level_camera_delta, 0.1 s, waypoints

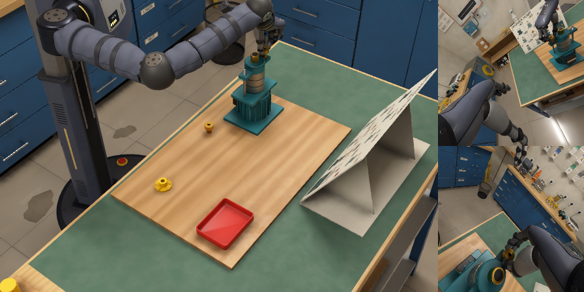R 100 1024 1451, 0 100 -1, 35 1 94, 19, tips 16 29 124, 24 62 126, 6 64 125, -10 41 57, -22 41 51. L 12 930 1802, 0 100 0, -89 0 45, 96, tips 15 12 123, 21 -106 124, 4 -106 125, -13 -107 122, -28 -104 102. Base. Camera 1261, -2 70 71, 100 3 0

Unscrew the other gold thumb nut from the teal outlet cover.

R501500500501478500485t499507498i499496499m500496499r501500500l500500500 L501500500500500500500 B500500499
